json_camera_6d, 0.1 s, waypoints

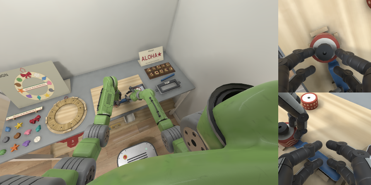R -94 29 887, -63 6 78, 50 -74 45, 5, tips 18 -11 146, 18 10 147, -18 11 146, -18 -11 147. L -179 72 859, 0 53 85, 3 -85 53, 34, tips 18 25 147, 18 -25 147, -18 -24 146, -18 25 147. Base. Camera 832, 0 -53 -85
{"right": {"position": [-0.094, 0.029, 0.887], "rotation": [-0.601, -0.671, -0.434, 0.497, -0.739, 0.454], "gripper": 0.005, "thumb": [0.018, -0.011, 0.146], "index": [0.018, 0.010, 0.147], "middle": [-0.018, 0.011, 0.146], "ring": [-0.018, -0.011, 0.147]}, "left": {"position": [-0.179, 0.072, 0.859], "rotation": [-1.000, -0.026, 0.014, 0.030, -0.850, 0.525], "gripper": 0.034, "thumb": [0.018, 0.025, 0.147], "index": [0.018, -0.025, 0.147], "middle": [-0.018, -0.024, 0.146], "ring": [-0.018, 0.025, 0.147]}, "base": [0.000, 0.000, 0.000]}

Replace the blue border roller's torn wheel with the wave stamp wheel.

{"right": {"position": [-0.094, 0.032, 0.890], "rotation": [-0.598, -0.673, -0.436, 0.496, -0.738, 0.458], "gripper": 0.006, "thumb": [0.018, -0.011, 0.147], "index": [0.018, 0.011, 0.147], "middle": [-0.018, 0.011, 0.146], "ring": [-0.018, -0.014, 0.148]}, "left": {"position": [-0.184, 0.061, 0.865], "rotation": [-0.756, 0.555, -0.347, -0.655, -0.642, 0.398], "gripper": 0.035, "thumb": [0.018, 0.025, 0.147], "index": [0.018, -0.025, 0.147], "middle": [-0.018, -0.025, 0.146], "ring": [-0.018, 0.025, 0.147]}, "base": [0.000, 0.000, 0.000]}
